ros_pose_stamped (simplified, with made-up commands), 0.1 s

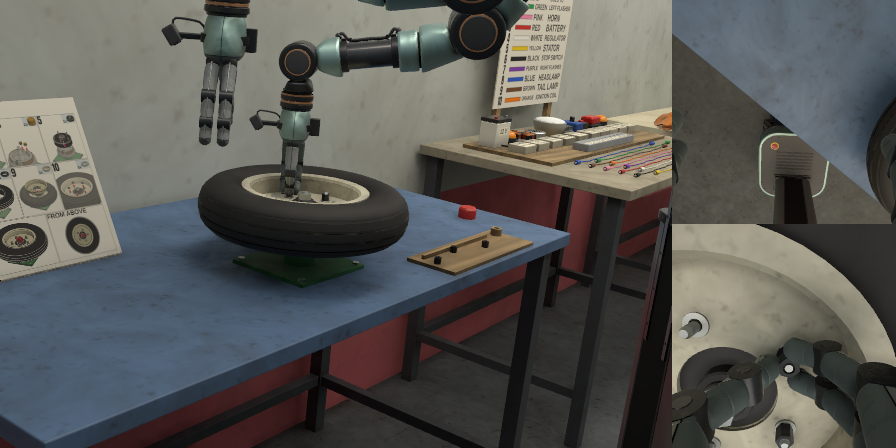R 547 -319 137, 0 0 -100, 0 -100 0, 2, tips 0 -11 145, 12 8 146, -12 10 146. L 638 91 314, 0 0 -100, 0 -100 0, 126, tips 0 75 145, 12 -74 147, -12 -74 147. Base. Camera 506 1303 528, -3 -96 -27, -100 1 9
right_pose: {position: {x: 0.5473, y: -0.3195, z: 0.1369}, orientation: {x: -1.000, y: 0.001, z: -0.001, w: 0.000}}
right_gripper: {position: 0.0023}
right_thumb: {thumb_x: 0.0000, thumb_y: -0.0106, thumb_z: 0.1447}
right_index: {index_x: 0.0115, index_y: 0.0081, index_z: 0.1457}
right_middle: {middle_x: -0.0115, middle_y: 0.0095, middle_z: 0.1460}
left_pose: {position: {x: 0.6377, y: 0.0905, z: 0.3143}, orientation: {x: -1.000, y: -0.001, z: 0.001, w: 0.001}}
left_gripper: {position: 0.1261}
left_thumb: {thumb_x: 0.0000, thumb_y: 0.0751, thumb_z: 0.1454}
left_index: {index_x: 0.0115, index_y: -0.0741, index_z: 0.1465}
left_middle: {middle_x: -0.0115, middle_y: -0.0741, middle_z: 0.1465}
base: {forward: 0.0000, left: 0.0000, turn_left: 0.000}

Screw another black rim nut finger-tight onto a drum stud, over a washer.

right_pose: {position: {x: 0.5487, y: -0.3201, z: 0.1369}, orientation: {x: -0.967, y: 0.256, z: -0.001, w: 0.000}}
right_gripper: {position: 0.0000}
right_thumb: {thumb_x: 0.0000, thumb_y: -0.0051, thumb_z: 0.1427}
right_index: {index_x: 0.0115, index_y: 0.0066, index_z: 0.1452}
right_middle: {middle_x: -0.0115, middle_y: 0.0051, middle_z: 0.1442}
left_pose: {position: {x: 0.6377, y: 0.0902, z: 0.3143}, orientation: {x: -1.000, y: -0.001, z: 0.001, w: 0.000}}
base: {forward: 0.0000, left: 0.0001, turn_left: 0.000}
